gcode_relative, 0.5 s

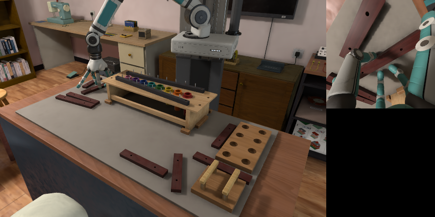R 361 -457 35, 0 0 -100, 36 93 0, 44, tips 0 -30 147, 112 -37 129, 18 24 147, -17 24 146, -111 -36 131. Base. Camera 1354 310 571, -81 -32 -50, -36 93 0

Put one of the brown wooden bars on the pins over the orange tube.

G91 G1 X-0.4 Y-0.2 Z-7.7 A0.0 B0.0 C0.0 S43.1
M100 (thumb) 0.0 1.5 0.9
M100 (middle) -1.0 -1.4 0.3
M100 (ring) 1.1 -1.0 0.0
